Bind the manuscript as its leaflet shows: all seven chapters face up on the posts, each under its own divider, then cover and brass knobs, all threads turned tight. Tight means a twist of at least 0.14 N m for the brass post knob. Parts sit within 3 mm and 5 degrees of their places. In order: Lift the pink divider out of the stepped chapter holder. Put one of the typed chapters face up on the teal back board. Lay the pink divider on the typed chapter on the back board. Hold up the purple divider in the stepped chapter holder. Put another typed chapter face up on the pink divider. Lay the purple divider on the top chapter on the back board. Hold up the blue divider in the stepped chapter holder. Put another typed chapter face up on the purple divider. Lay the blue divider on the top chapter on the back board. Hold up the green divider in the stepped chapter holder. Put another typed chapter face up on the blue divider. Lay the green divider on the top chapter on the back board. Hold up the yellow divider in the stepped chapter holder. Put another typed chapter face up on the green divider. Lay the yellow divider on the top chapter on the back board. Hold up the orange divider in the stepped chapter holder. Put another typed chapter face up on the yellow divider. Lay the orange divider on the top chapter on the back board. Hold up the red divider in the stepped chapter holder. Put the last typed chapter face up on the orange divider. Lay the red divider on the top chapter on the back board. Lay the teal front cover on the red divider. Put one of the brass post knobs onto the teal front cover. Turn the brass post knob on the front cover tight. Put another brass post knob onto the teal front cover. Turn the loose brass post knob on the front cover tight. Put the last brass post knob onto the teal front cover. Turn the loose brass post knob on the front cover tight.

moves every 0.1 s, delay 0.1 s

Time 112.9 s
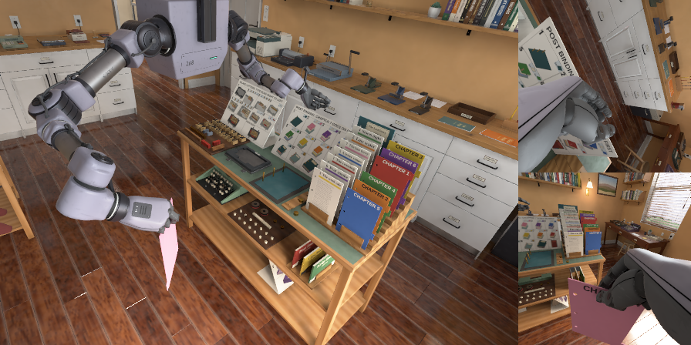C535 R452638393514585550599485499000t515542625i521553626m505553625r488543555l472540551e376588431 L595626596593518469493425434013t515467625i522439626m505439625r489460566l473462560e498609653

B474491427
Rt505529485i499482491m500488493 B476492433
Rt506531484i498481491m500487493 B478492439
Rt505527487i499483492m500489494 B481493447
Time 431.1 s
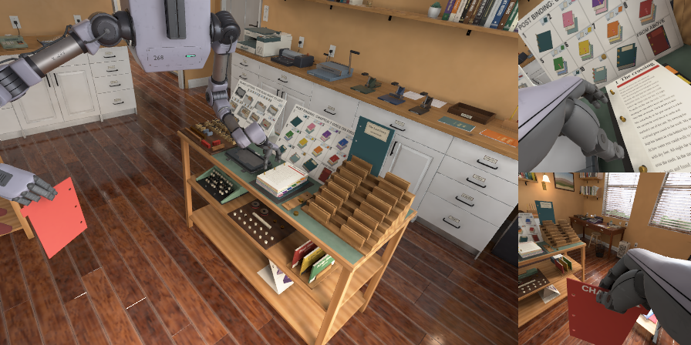C535 R369638409533585541590485460000t515540624i521552626m505551625r488543555l472540551e314588475 L533697561508599492433500425078t515500625i525407625m505407625r489460566l473462559e460634607

L498500502
hold
hold
hold
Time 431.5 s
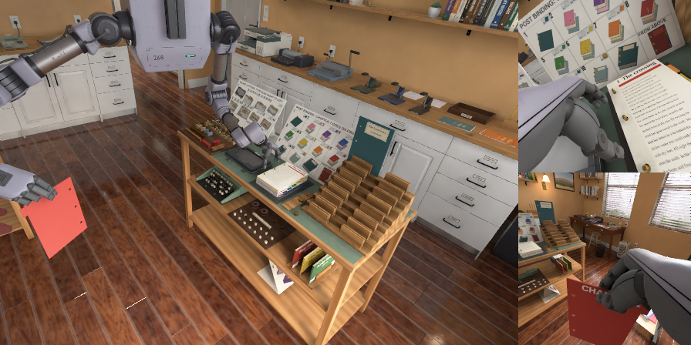C535 R369638409533585541590485460000t515540624i521552626m505551625r488543555l472540551e314588475 L533697562508599492433500425078t515500625i525407625m505407625r489460566l473462559e459634608

L497493503
L495485505501501500500i500502500m500502500
L494477506504506500500t500496500i500505500m500505500
R501500500 L496473503509513500500t500492500i499508500m500508500
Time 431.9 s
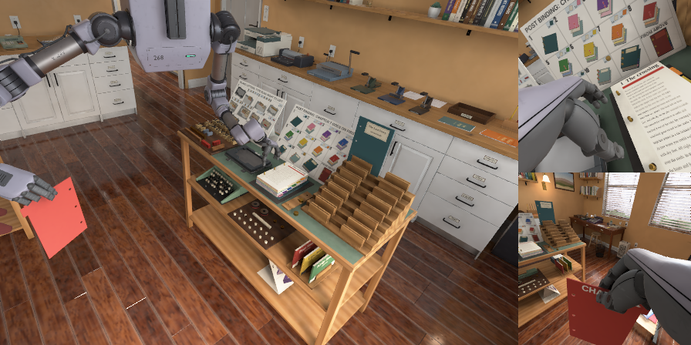C535 R369638409533585541590485460000t515540624i521552626m505551625r488543555l472540551e314588475 L531693564508599493432501426077t515500625i525408625m505408625r489460566l473462559e458633609

R509499503500499499500 L502473497518524500500t500490500i499510500m500510500
R520498507500498498500 L508474491527534500500t500490500i499510500m500511500
R531498510501496497500 L511475488533538501500t500490500i499510500m500511500
R539498514501495496500 L510475487536539501500t500490500i499511500m500511500
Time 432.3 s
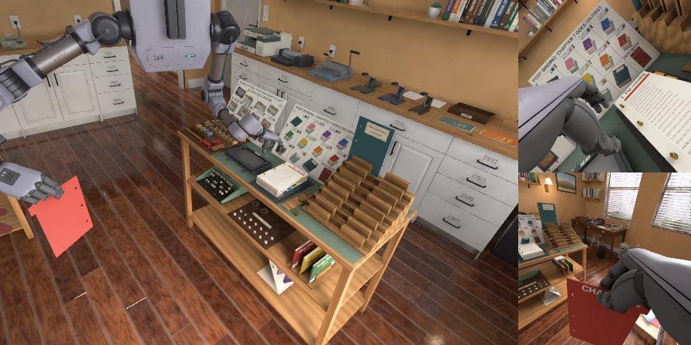C535 R375638411533585542591483462000t515540624i521552626m505551625r488543555l472540551e315589475 L533682563511598519410518460053t515488625i523420625m505420625r489460566l473462559e454633608

R549497517501494495500 L509477488534534501500t500491500i499511500m500511500
R555496519501493494500 L507480490531528500500t500490500m500505500
R559495520501493494500t505527486i499485494m500492496 L507480490532526500500t500490500i500505500m500505500
R559496521502493494500 L507479489534525500500t500496500i500504500m500504500
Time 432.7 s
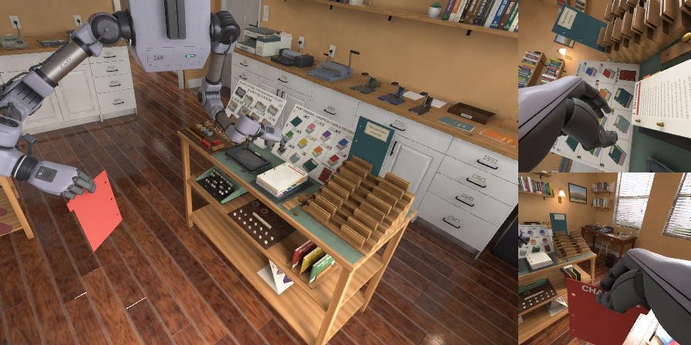C535 R396636418535581546593477470000t515540624i521552626m505551625r488543555l472540551e322600475 L537672560528579555404523515030t515476625i522432626m505431625r489460566l473462559e451634602

R560496521502493494500 L506477488538525500500i500501500m500501500
R559496520501493494500 L506477487540524499500t500493498i500505499m500504499r500500499
R559496520501493494500 L504479488537521498500t500498500i500501500m500501500r500500501
R558496520501493494500 L503481489533517498500t500499500r500500501
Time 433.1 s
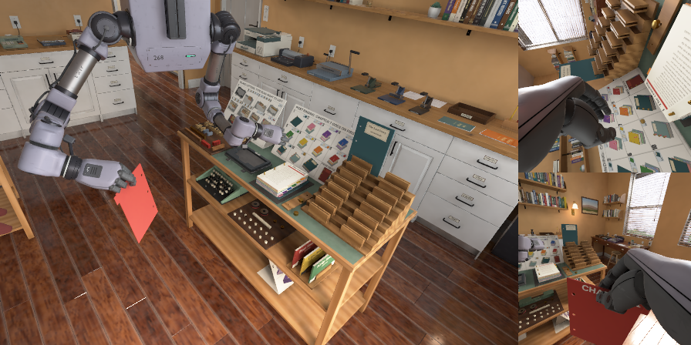C535 R421635427537577551593470479000t515541623i521552626m505552625r488543555l472540551e340615475 L540660555553541575417504556019t515470624i522436625m505435625r489460566l473462559e449634598

R558496520501493494500 L503480487537516497500
R559496521501493494500 L503478483543517496500
R559495520501493494500t505528486i499483493m500490495 L502478482543515496500r500500499
R560495521501493494500t505531483i498482491m500489494 L501480483541513495500
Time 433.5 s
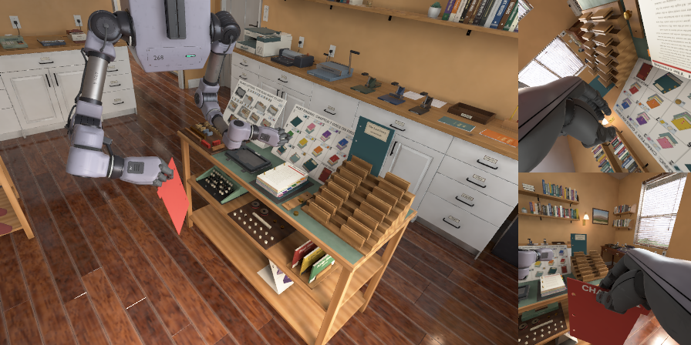C535 R442633434538574556592463487000t515541623i521552626m505552625r488543555l472540551e364625477 L542651549569502572430477568020t515471624i522436625m505435625r489460567l473462559e448634597

R560496520501493494500t506534481i498480491m500487493 L500481482539511494500
R559496521501493494500t506536479i498479490m500486492 L499482482538509494500
R558496520501493494500 L497481479542508492500
R558496520501494494500 L496481476546508490500
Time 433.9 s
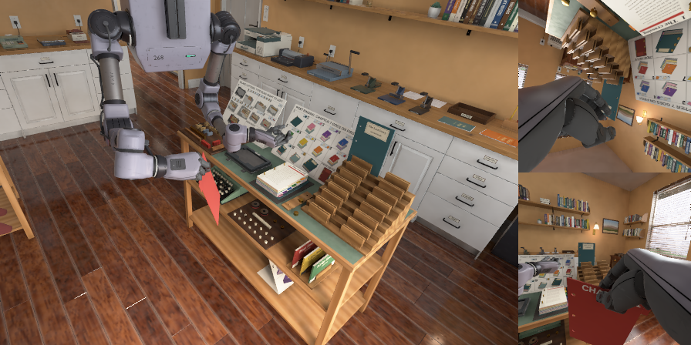C535 R471631444538569562589454497000t515541623i521552626m505551625r488543555l472540551e391626481 L541640540578456545437443553021t515471624i522436625m505435625r489460566l473462559e449635596

R560496521501493494500 L495484476544507490500
R559496521501493495500 L495487479538505491500
R559495520501493494500 L493489478539504489500
R557495519501494494500 L492490475541503487500
